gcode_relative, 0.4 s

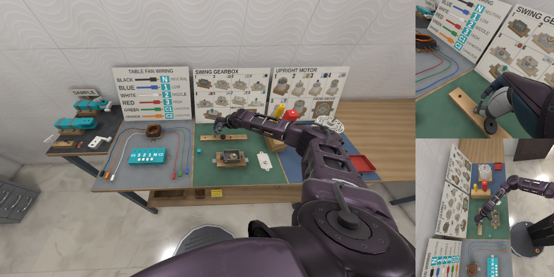R 575 -205 888, 0 34 -94, 100 -1 0, 8, tips 13 24 105, 13 54 106, 6 37 62, -8 34 56, -18 32 50. Base. Head -17 52. Camera 123 -25 1448, 59 -18 -79, -29 -96 0

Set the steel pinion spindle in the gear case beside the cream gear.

G91 G1 X0.0 Y0.0 Z0.0 A0.0 B0.0 C0.0 S0.0
M100 (thumb) 0.1 6.6 -0.1
M100 (index) 1.2 -6.9 0.1
